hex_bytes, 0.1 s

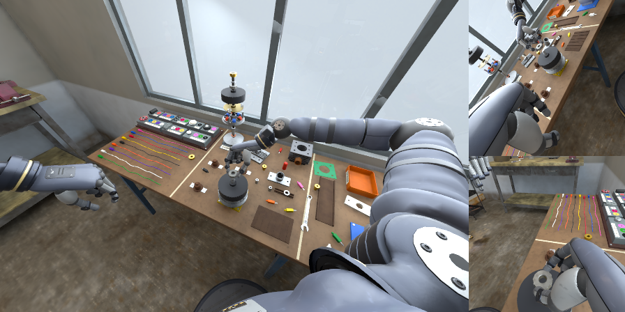R -3 437 359, -30 79 -54, -88 0 48, 15, tips 16 26 124, 15 67 125, 7 45 63, -10 43 56, -21 41 51. L -333 366 198, 0 100 0, -86 0 -52, 14, tips 15 -26 125, 15 -68 126, 6 -44 74, -10 -40 66, -22 -39 59. Base. Head -24 45. Camera 1389, 0 71 71, 100 0 0

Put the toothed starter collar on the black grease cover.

7E280382380A8007F8FFF8007F3807800800800800800800800800800800800800800800800800800800DAB800800800800800800800800800800800800800800800800800800800800
